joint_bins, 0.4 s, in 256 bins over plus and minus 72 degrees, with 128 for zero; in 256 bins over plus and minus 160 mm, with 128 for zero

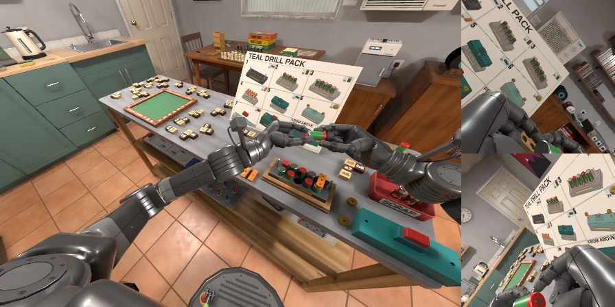R joints 64 62 -61 112 153 -18 14, 488 -95 151, -17 99 0, 99 17 0, 21, tips 15 22 124, 15 73 126, 6 44 74, -10 40 66, -21 39 59. L joints 47 27 -47 126 13 -43 126, 482 -58 152, 17 -99 -1, -99 -17 0, 8, tips 15 -31 124, 15 -63 125, 7 -46 63, -10 -42 56, -22 -42 51. Torso joints 211. Base. Head 18 40. Camera 135 25 416, 64 24 -73, 31 -95 -4

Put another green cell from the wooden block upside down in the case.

124 128 134 128 122 126 133 58 128 128 128 128 128 128 128 128 128 128 128 128 128 128 128 128 128 128 128 128 128 128 0 128 128 128 128 128 128 128 128 128 128 128 128 128 128 128 128 128 128 128 128 128
